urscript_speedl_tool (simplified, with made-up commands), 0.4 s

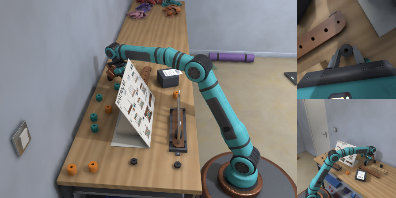R -127 939 1492, 37 91 -17, -41 0 -91, 38. Base. Camera 1824, 0 58 81, 100 0 0

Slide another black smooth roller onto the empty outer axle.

speedl(in_tool([0.055, -0.003, -0.052, 0.00, 0.01, -0.02]), a=5)
rq_move(190)
set_base([0.000, 0.000, 0.000])
